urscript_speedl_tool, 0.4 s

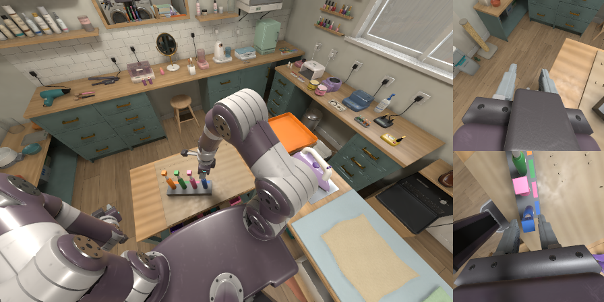R -115 653 343, -22 98 0, -3 -1 100, 36. L -509 650 158, -68 57 47, 67 22 71, 44. Base. Camera 867, 0 81 59, 100 0 0

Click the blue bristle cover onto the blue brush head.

speedl(in_tool([-0.002, -0.001, -0.025, 0.00, 0.00, 0.00]), a=5) # right
rq_move(157) # right
speedl(in_tool([0.000, 0.000, 0.001, 0.00, 0.00, 0.00]), a=5) # left
rq_move(136) # left
set_base([0.000, 0.000, 0.000])
